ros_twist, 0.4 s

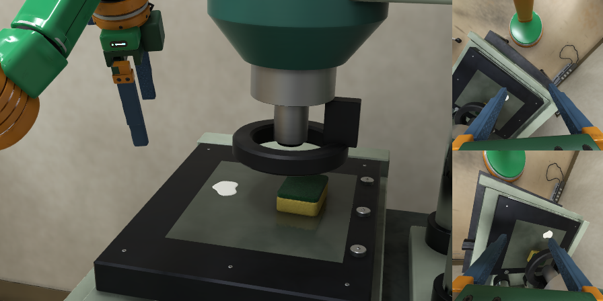R 292 -276 197, 26 28 -93, 47 80 37, 80. L 330 -12 270, 0 0 -100, 0 100 0, 80. Camera 24 -950 425, 46 81 -36, 87 -50 1

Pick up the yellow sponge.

right_twist: {linear: {x: 0.037, y: -0.014, z: -0.072}, angular: {x: 0.71, y: 0.00, z: -0.82}}
right_gripper: {position: 0.080}
left_twist: {linear: {x: -0.002, y: 0.001, z: 0.001}, angular: {x: 0.00, y: 0.00, z: 0.00}}
left_gripper: {position: 0.080}
